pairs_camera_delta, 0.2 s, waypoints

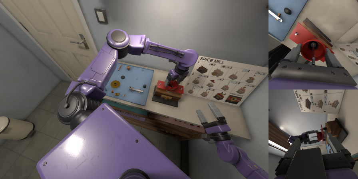R 395 109 501, -14 -84 53, 0 53 85, 94. L 260 -43 614, 0 53 85, 97 -19 12, 79. Base. Head 40 58. Camera 661, 0 -53 -85

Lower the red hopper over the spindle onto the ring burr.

R: position x=+0 y=+0 z=+0 | L: position x=-1 y=+3 z=+5 grip=-10 | base forward=+0 left=+0 turn_left=+0.0
